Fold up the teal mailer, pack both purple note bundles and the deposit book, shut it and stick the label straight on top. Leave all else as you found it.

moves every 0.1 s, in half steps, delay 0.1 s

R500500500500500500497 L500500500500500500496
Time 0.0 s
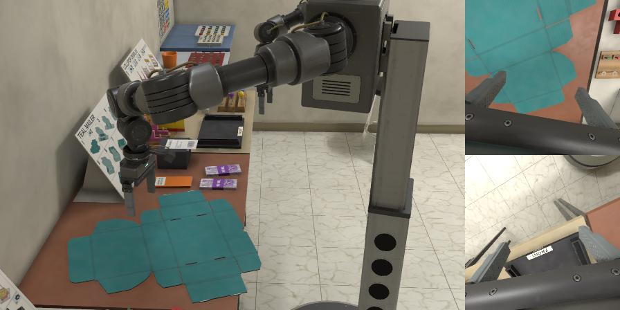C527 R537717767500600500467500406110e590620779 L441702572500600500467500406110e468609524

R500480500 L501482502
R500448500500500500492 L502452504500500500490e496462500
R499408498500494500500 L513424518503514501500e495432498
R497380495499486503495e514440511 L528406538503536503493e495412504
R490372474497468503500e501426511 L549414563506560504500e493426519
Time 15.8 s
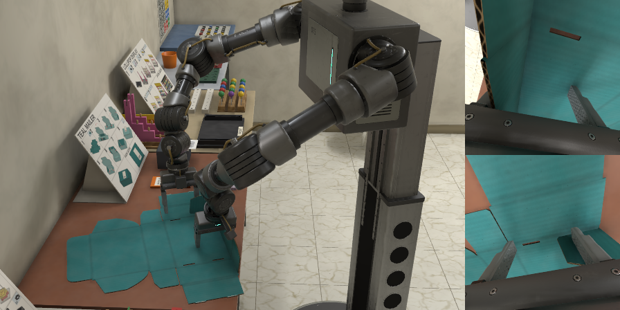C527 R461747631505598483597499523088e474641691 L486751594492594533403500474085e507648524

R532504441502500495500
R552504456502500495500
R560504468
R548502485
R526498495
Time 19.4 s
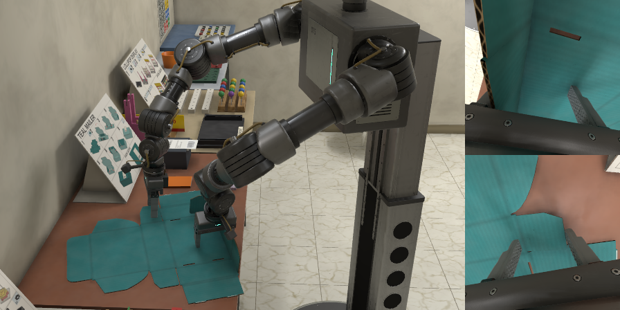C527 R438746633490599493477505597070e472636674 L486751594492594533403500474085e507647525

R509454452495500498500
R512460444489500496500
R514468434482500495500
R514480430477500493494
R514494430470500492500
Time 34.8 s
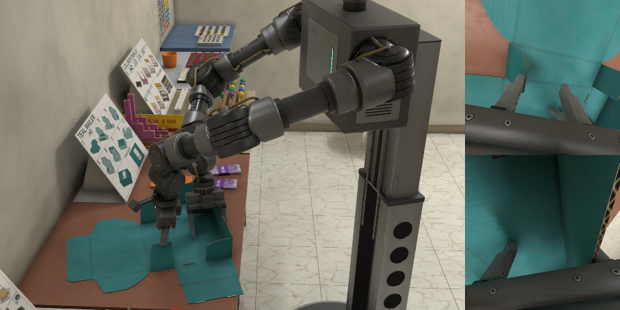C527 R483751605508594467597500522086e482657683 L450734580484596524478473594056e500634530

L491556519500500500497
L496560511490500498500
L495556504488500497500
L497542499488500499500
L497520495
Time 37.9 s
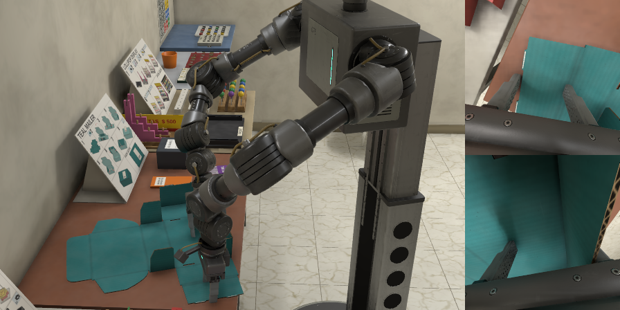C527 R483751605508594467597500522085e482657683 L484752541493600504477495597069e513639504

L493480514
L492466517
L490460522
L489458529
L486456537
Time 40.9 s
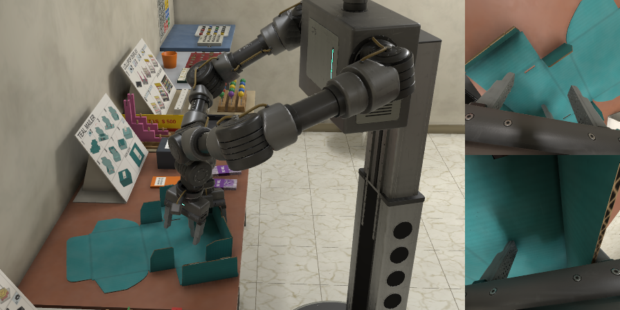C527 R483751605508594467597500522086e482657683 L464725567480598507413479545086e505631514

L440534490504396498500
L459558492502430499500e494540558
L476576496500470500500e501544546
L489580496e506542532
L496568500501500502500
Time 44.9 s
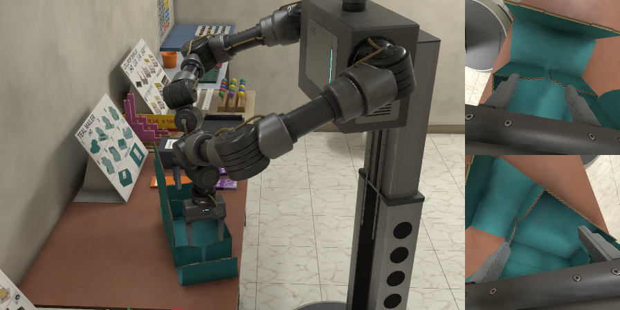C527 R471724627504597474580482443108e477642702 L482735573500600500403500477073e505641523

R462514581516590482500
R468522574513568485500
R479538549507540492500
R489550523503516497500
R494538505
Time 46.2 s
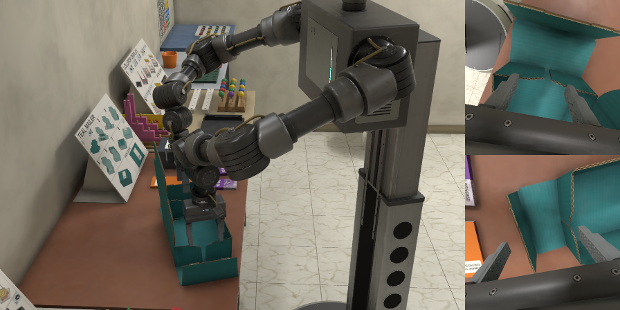C527 R462732645504598483522483404108e481645710 L482735573501600500403500477073e505641523

hold
hold
R500528485504500500500 L506526499
R503556472507500501500
R505574469512500503500
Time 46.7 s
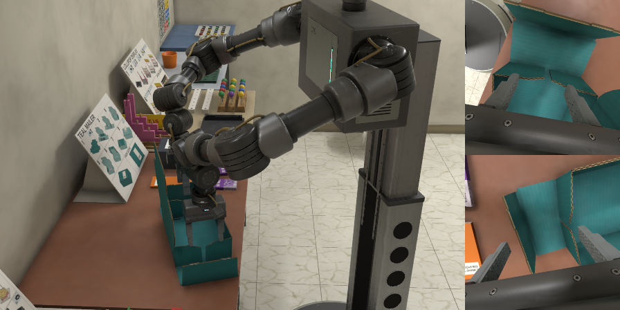C527 R463735644504599485522484404108e481646709 L482735573501600500403500477073e505641523

R504574476512500503500
R501560484511500504500
R500544491508500503500
R499528494
R501520493
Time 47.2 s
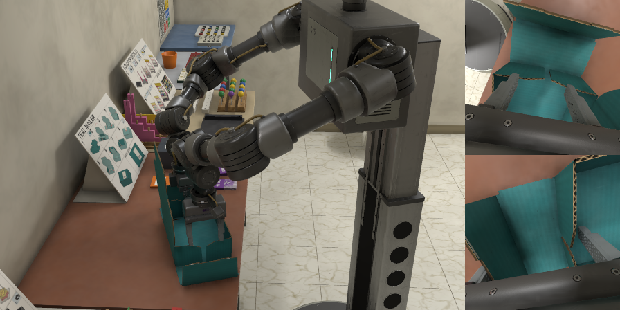C527 R464750639501600493523493403108e482654696 L482735573501600500403500477073e505641523

R500512487e498502486
R502504481
R502490481
R502476486
R503462483495500498500
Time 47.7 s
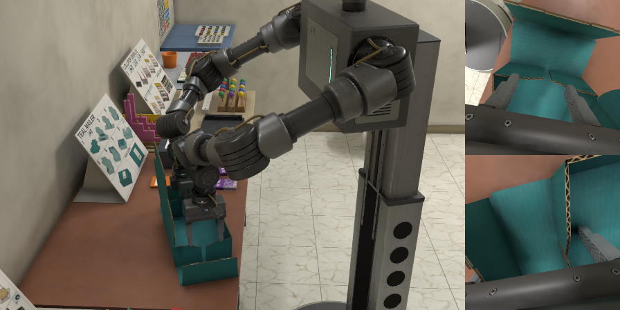C527 R464750637501600494523494403109e481655693 L482735573501600499403501478073e505641523

R503456479492500497500
R504450474485500496500
R505448469478498495500
R507448464470500492500
R508452459465500490491
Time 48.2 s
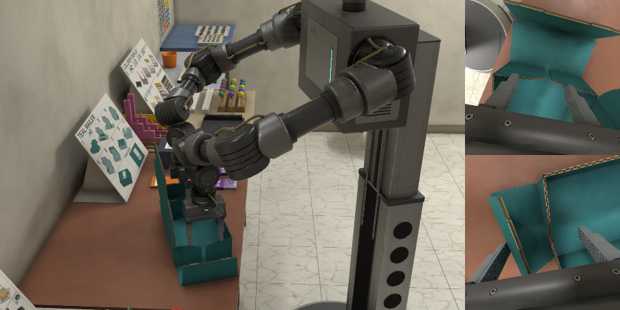C527 R465739634503599485523485404109e480651697 L482735573501600499403500478073e505641523

R508464461462500489500
R506474466463500491486
R505482472463500491500e519510546
R504486476463500491494
R502492481465500492500
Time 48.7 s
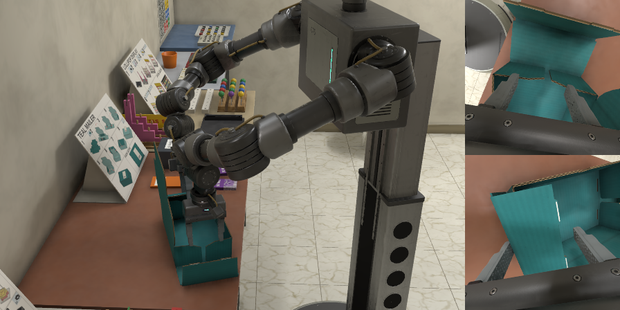C527 R467731626510589456520455413089e483652708 L482735573500600500403500477073e505642523

R500496487471500494500
R498498492480500496500
hold
hold
R498502496
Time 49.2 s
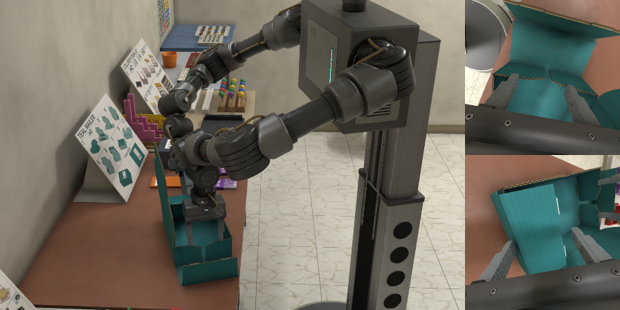C527 R468730624513580441518440422088e488655715 L482735573501600500403500477073e505642523

R498502496
R499504498500500500485
R499510503502500499500
R498514505507500501479
R498514505512500501500
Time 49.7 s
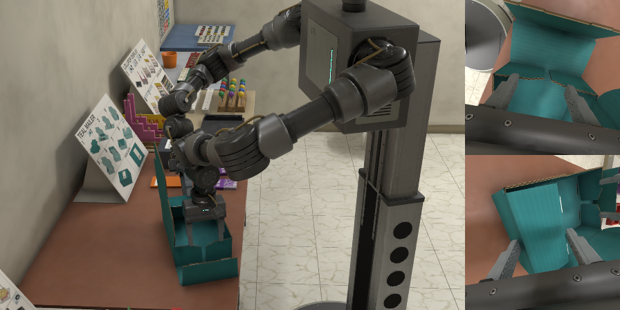C527 R467731625513581442518441421067e488655715 L482735573501600500403500477073e505642523

R498512501516500506497
R496514500524502509500
R494518496529504515496
R491520495529506520500
R488524497528508527493
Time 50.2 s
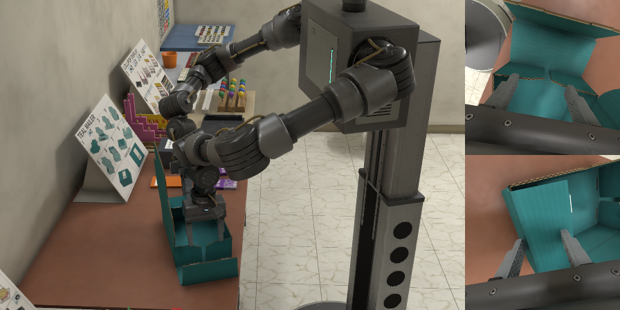C527 R467735625503592460521460411057e484654708 L482735573501600500403500477073e505642523

R487528500527508530500
R486530498524508533492
R486532502521508536500
R485534500519506537490e505520472
R483534506518504538490e508520474
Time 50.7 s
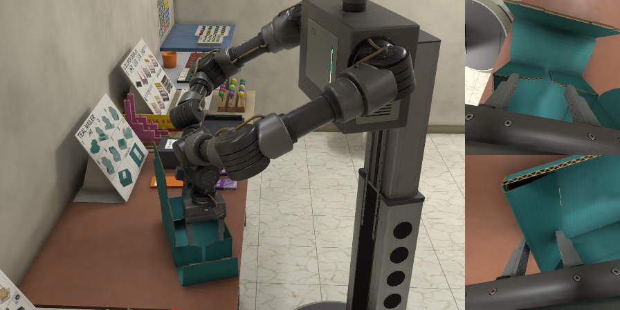C527 R464741626477595478522484404036e484657702 L482735573501600500403500477073e505642523

R482532504514504535490e510522480
R481528511511502534484
R483526510506502528490
R487526510502500514490
R490524511502500504500
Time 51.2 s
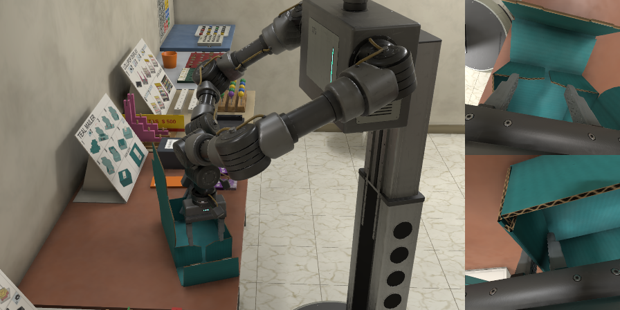C527 R461745628451587488523500403013e486661698 L482735573500600500403500477073e505642523

R492522506
R494524507
R494524507504502498497
R497528508504502500500
R499532507
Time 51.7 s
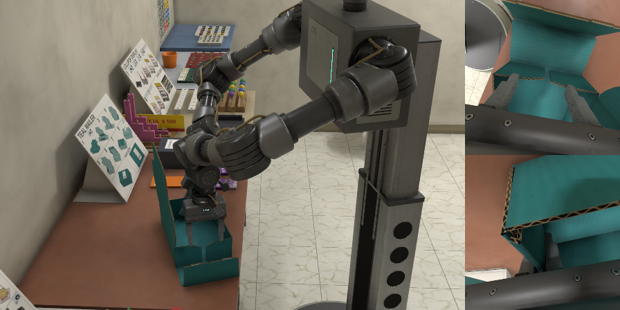C527 R460747628451586488524500403009e486661699 L482735573500600500403500477073e505642523

R499536507506502499500
R500538509
R500540509506504499500
R500544509
R500544509507504501500
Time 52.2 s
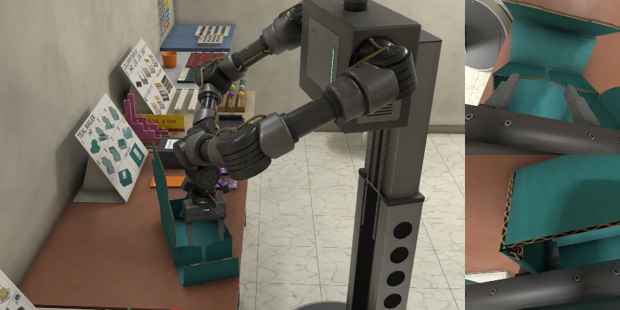C527 R461749628451587488524500403010e487662698 L482735573500600500403500477073e505642523

hold
hold
R494516501502502499514e498500490
R492496493501498493536e491492491 L505524497500500500506
R496492486505498487500e491494476 L506506495
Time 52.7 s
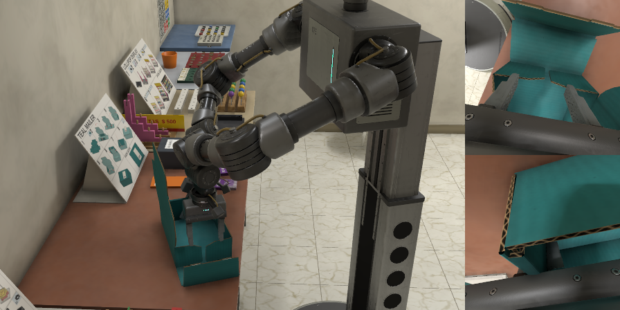C527 R461750628455588489525500403019e487662698 L482735573501600500403501477073e505642523

R502496481509500481540e492498458 L505490491501496502511e499484487
R513500481512502474500 L505476487503470501500e501478478
R518500481513502472533 L503466483505438497508e503468468
R520500482513502472500 L505470478509418496500e511478457
R519502485513502470529 L503476472509410496507
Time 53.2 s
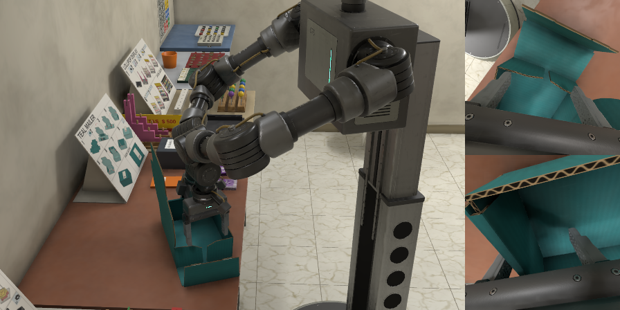C527 R463749624473596495526503403087e484661688 L483730570501600503412503452095e505638519

R519504485513502470500 L503486468510408493500
R517504484512502473500 L503492463510408493508
R512506488509500481500 L503496463510408493500
R506510495504500489500 L504498465510408493500
R503514501501500493500 L503504468510408493500e540518453
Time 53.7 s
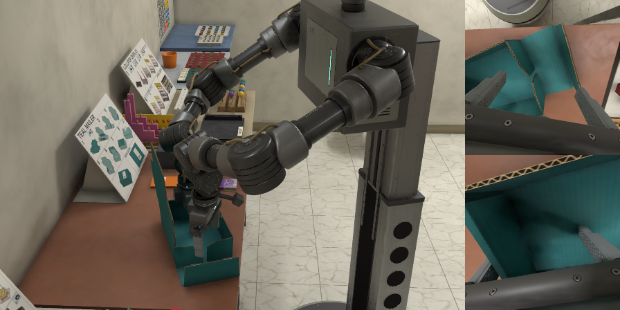C527 R467750620494600504525506403110e483660674 L483727562500599512473512404110e512639506

R499516503 L502514471509414496500e539522460
R499516503502500495500 L501528482505440497500e528524479
R499518503 L498536492504470498500
R499520503504502498500 L497528499
hold
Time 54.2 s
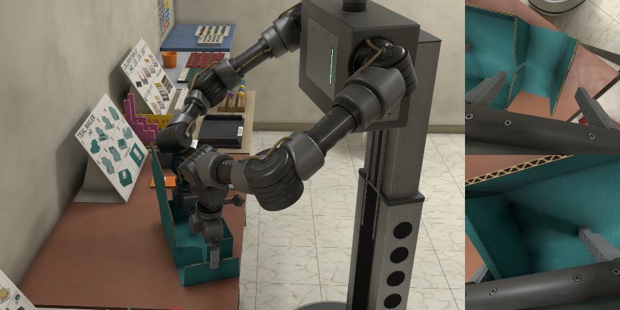C527 R467751620499600503526504403109e483660672 L484732557495598517525517405110e520644498

R499518503 L496504502
hold
hold
L496530511497502499500
L493556523492502497500
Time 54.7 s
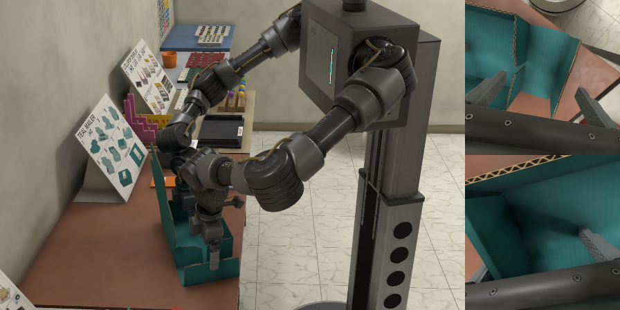C527 R467752620499600502526502403109e483660672 L484733557495598517525517405110e520645499

L493574528488502497500
L490572522488500497500
L495562513489500496500
L494544507493500499500
L495528504
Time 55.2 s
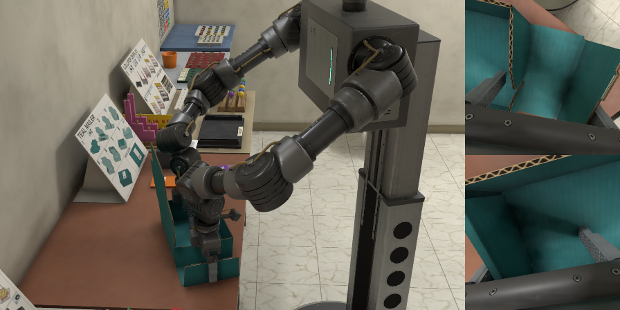C527 R467752620499600502526502403109e483660672 L483749563499600508524508403110e516654511

L496520506
L494512511
L494506516
L493492519
L493478514e491486500
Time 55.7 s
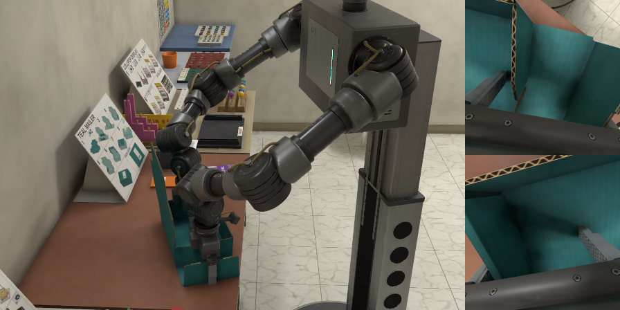C527 R467752620499600502526502403109e483660672 L482752564498600506524506403110e515656516

L494464516504500500500e490478492
L492456521507500501500
L492452526515500504500
L490448531525500506500
L488448536532500507500
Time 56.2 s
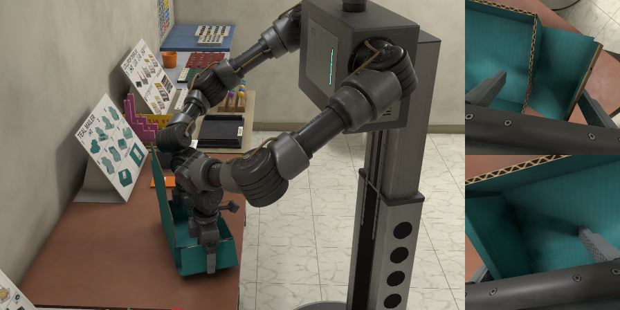C527 R467752620499600502526502403109e483660672 L481742567497599510525510404110e514652513

L488452541536502507490
L489462538539502508500
L488474532539500508484
L490482527537500509500
L493488523537500509494
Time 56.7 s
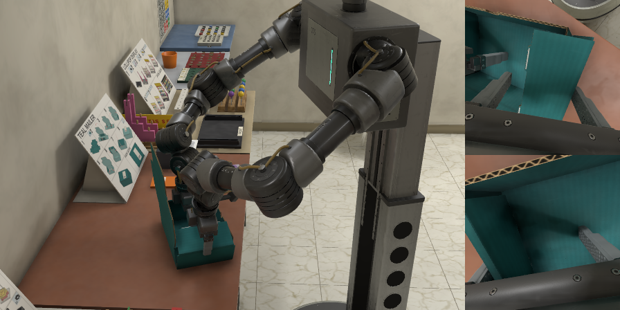C527 R467752620499600502526502403109e483660672 L479732575491592538523539411094e520652503

L493492519535500508500e540518468
L493496514530500508500
L494498507520500506500
hold
hold
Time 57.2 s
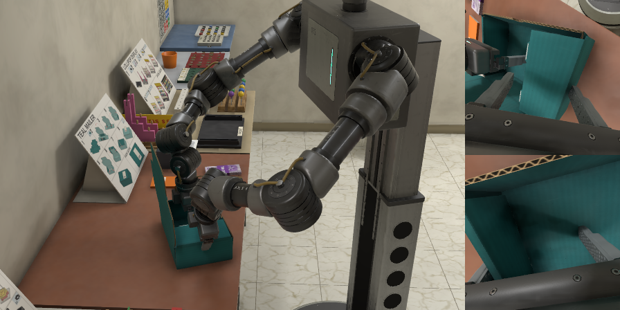C527 R467752620499600502526502403109e483660672 L479730578485580558519560422088e529656496

hold
L497508497497498499486
L497512495495498498476
L498516492492498497500
L497514493488498497484
L496512500481498498500
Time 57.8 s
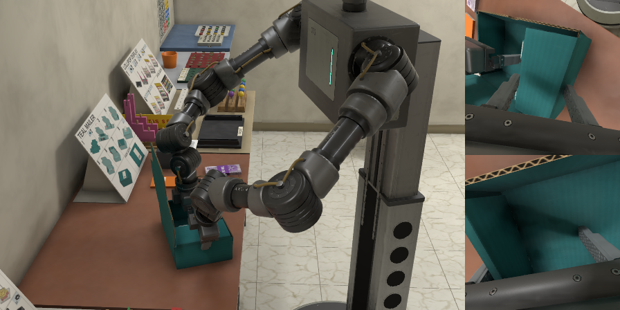C527 R467752620499600502526502403109e483660672 L479732577485582555521557421064e529656496

L492516502471496498496
L491520500465494501500
L488522499463492506492
L488528497464492512500
L484530499464492517492
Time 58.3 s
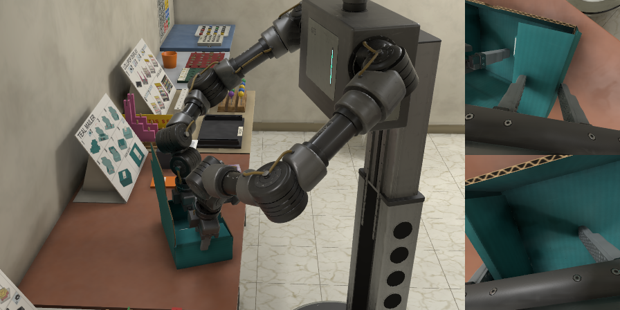C527 R467752620499600502526502403109e483660672 L478735576483593533524536410050e522655503

L484534494465494520500
L485534496466494522490e482514546
L485538491467494524489
L483538492470496527483
L485532487473498528500e511534528
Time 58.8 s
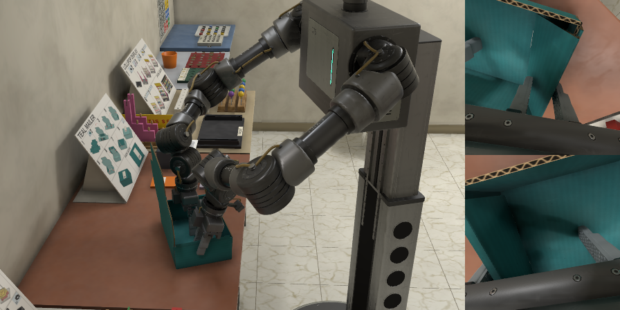C527 R467752620499600502525502403109e483660672 L476742573467594502526511404032e516657515

L485530487479498525490e520538515
L489532485487498515490e520530504
L491530489
L494526492500500500496
L497522493
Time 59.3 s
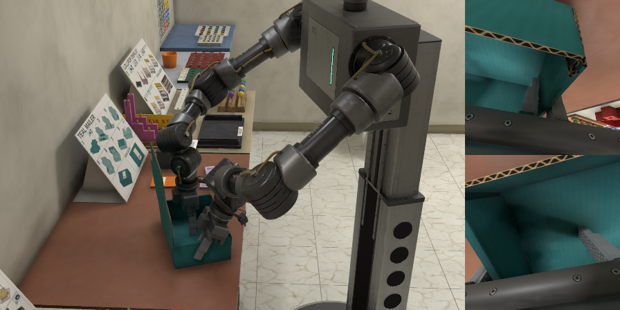C527 R467752620499600502525502403109e484660672 L474746571452587487526500403012e519663518

L497524495
L498526496497498499500
L500528496
L503530497497500497500
L503532497
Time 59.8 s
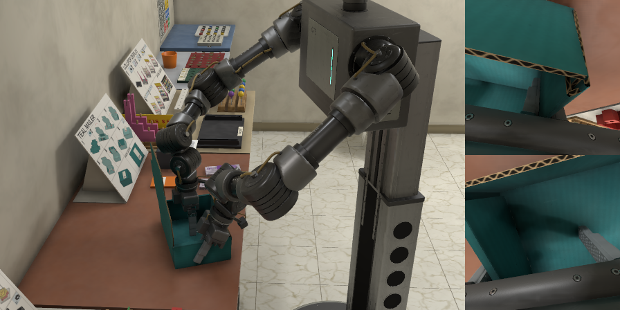C527 R467752620499600502525502403109e484660672 L474748570451586487525500403009e519664518

L503536497495498498500
L503540497
L505542496
L503540497
hold
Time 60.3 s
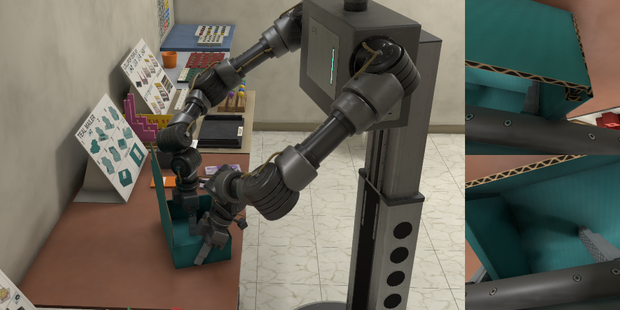C527 R467752620498600502525502403109e484660672 L474750570453587487526499403010e520664519

L502538495
hold
hold
hold
hold
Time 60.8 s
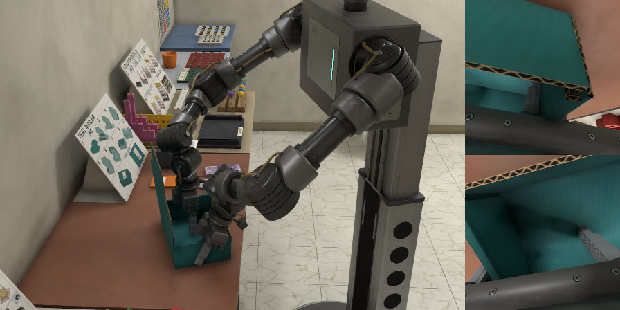C527 R467752620498600502525502403109e484660672 L475750570455588487526499403009e520665519

hold
hold
R495512504 L495514498497502503514e495496504
R494506505506500499500 L491494500503502501521e492488497
R493496503 L490484502503502501500
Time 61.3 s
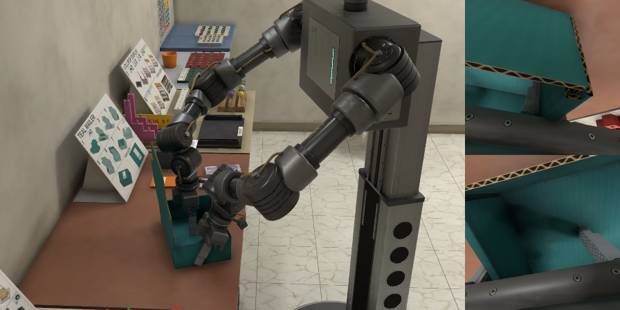C527 R467752620499600502525502403110e484660672 L475750570456589488525499403015e520664519

R494480505503502501500 L495478503503500497510
R498452501493500499500e480466524 L508464507508500479500
R500426504486500498500e467444548 L518446510517502461510
R501406506480500496500e460426562 L519424509528502452500
R500400513480500494500e467428572 L521410503530508451496e469424466
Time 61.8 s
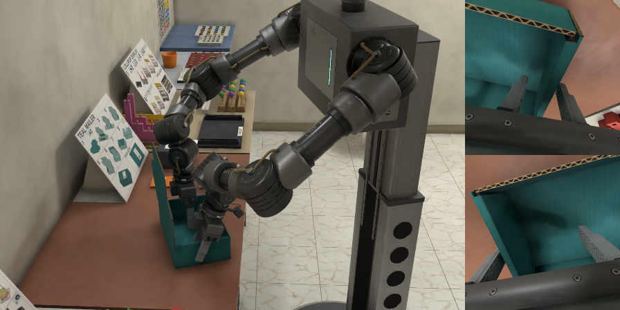C527 R466743620500600498525498403110e480654677 L475743572469595495524503403049e517660518

R498410543486500493500e475426584 L518406496517534470500e459392464
R500432577494500496497e487438596 L516412486500562491488e463382467
R502464614e506460614 L517420479494578505500e471388470
R506492634499500498488e524482623 L516424473491582509490e484400465
R515512638 L515428465491582509500e499418461
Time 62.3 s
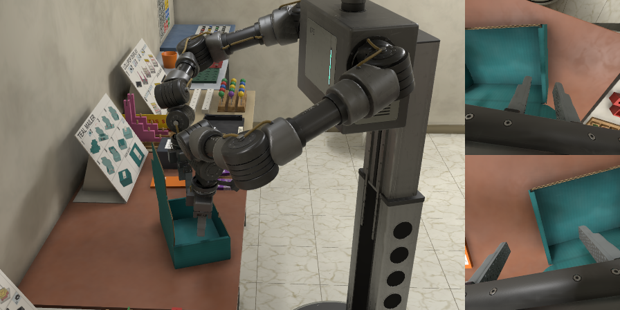C527 R466724634502599488524488404109e475638699 L479722570490599510490509401035e509636510

R530526632501504502491 L512430459491582509490e509432458
R554542616506518508500 L512432455491584509500e517440455
R573554601511532515494 L513432452492584510493e521438455
R583558589514540516500 L514434454492580510500
R579556580512540516500 L511436457492576510494
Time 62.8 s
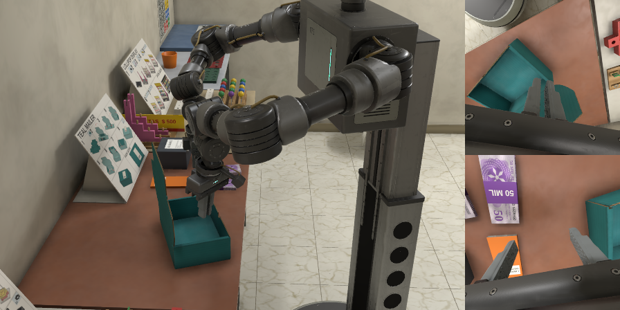C527 R475732665497600492514492401083e487640727 L482704560488599510427498431006e511618499

R566548567510532513500 L510448465493566508500e524448465
R548536551507520510500 L507460472494552507500e520444476
R526520528503510505500 L503478483495530504500e511460486
R509508511501504502500
hold
